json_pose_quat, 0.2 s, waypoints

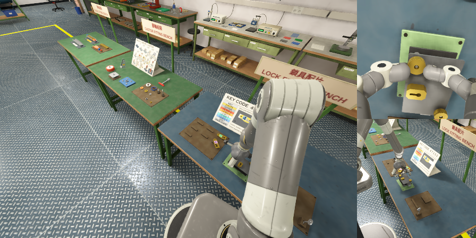R 484 63 73, -1 0 -100, 99 -14 -1, 17, tips 0 -21 159, 30 96 176, 0 19 160, -30 96 176. Base. Camera 5 196 903, 55 33 -77, 51 -86 0
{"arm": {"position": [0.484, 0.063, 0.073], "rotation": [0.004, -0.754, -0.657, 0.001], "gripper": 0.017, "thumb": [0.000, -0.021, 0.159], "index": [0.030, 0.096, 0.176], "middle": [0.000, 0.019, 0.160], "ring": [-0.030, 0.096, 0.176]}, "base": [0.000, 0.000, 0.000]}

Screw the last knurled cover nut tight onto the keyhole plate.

{"arm": {"rotation": [0.004, -0.747, -0.665, 0.001], "gripper": 0.002, "thumb": [0.000, -0.002, 0.146], "index": [0.030, 0.095, 0.176], "middle": [0.000, -0.007, 0.144], "ring": [-0.030, 0.095, 0.176]}}
